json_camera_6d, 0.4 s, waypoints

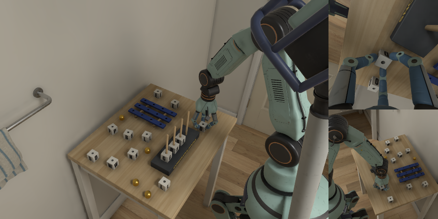R 173 64 1221, -3 75 66, -82 -40 42, 33, tips 0 -24 146, 23 12 147, -22 12 147. Base. Camera 880, 3 -75 -66
{"arm": {"position": [0.173, 0.064, 1.221], "rotation": [-0.576, 0.523, -0.628, -0.817, -0.399, 0.417], "gripper": 0.033, "thumb": [0.000, -0.024, 0.146], "index": [0.023, 0.012, 0.147], "middle": [-0.022, 0.012, 0.147]}, "base": [0.000, 0.000, 0.000]}

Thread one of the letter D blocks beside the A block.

{"arm": {"position": [0.174, 0.050, 1.208], "rotation": [-0.576, 0.523, -0.628, -0.817, -0.399, 0.417], "gripper": 0.018, "thumb": [0.000, -0.024, 0.147], "index": [0.018, 0.010, 0.145], "middle": [-0.017, 0.010, 0.145]}, "base": [0.000, 0.000, 0.000]}
